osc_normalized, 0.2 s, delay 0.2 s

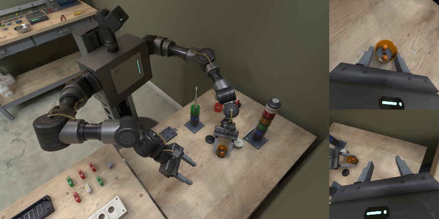R 722 -244 188, 68 28 -68, 38 -93 0, 62. L 741 1 20, 25 -69 -68, -94 -34 0, 57. Base. Camera 880 -498 862, -48 48 -73, 76 64 -8

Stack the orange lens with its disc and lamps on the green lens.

[0.000, 0.000, 0.000, 0.000, 0.000, 0.000, -0.13, -0.002, 0.002, 0.044, 0.000, 0.000, 0.000, 0.22, 0.000, 0.000, 0.000]
